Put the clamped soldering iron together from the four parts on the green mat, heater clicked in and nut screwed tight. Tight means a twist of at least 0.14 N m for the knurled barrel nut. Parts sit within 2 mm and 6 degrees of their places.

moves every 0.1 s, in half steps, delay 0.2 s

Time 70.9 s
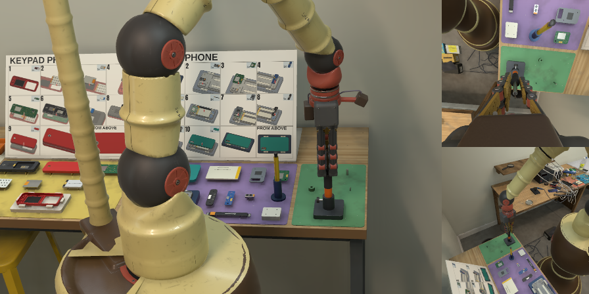C529 R540719616500600500515500599020e490572565

R499498493500604500500
R499498493500604500500
R498498491500602500500
R498498491500602500500
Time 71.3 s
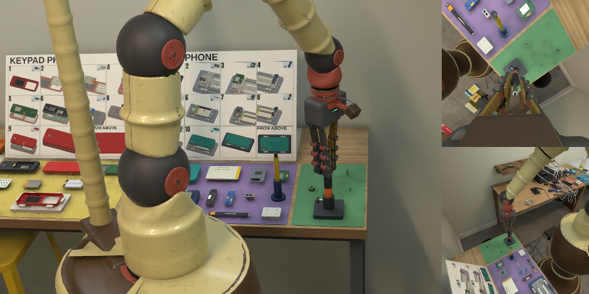C529 R540719616500600500580500561020e490572565

R498498491499604501500
R498498491499604501500
R498498491499604501500
R496498490499602501500
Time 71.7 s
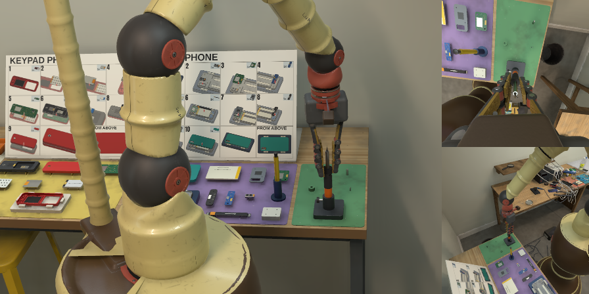C529 R540719616500600500599500488020e490572565

R495498491499602501500
R495498491500604503500
R493498493501604501500
R493498493501598501500
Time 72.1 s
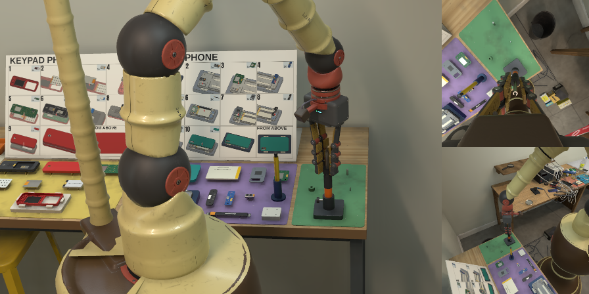C529 R540719616501600500563499423020e490572565

R495498494500578503500
R495498494500556503500
R495498494500546503500
R495498494501544501500
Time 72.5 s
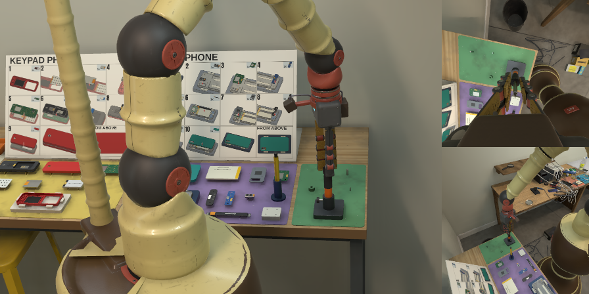C529 R540719616501600500505500400020e490572565

R495498497500544500500
R495498497499544501500
R495498497501544501500
R495498497501544501500
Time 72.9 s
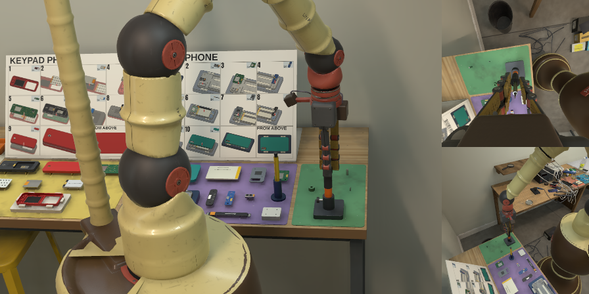C529 R540719616501600500471500404020e490572565

R495498497501544501500
R495498497501546501500
R495498497501546501500
R497498497501542501500
